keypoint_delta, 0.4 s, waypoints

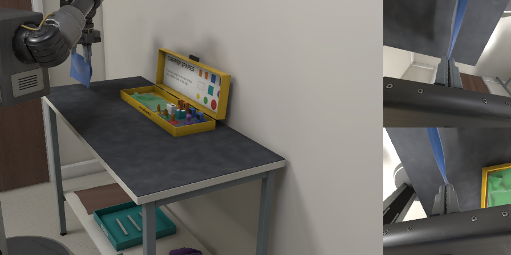R -429 457 1938, 1 100 -1, 85 0 53, 2. L -530 459 2100, 0 100 -1, -85 -1 -52, 2. Base. Camera 1436, 1 36 93, 100 -2 0

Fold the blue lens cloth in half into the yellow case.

R504500498504500504496500499 L505499499503501502495501497 B500500395
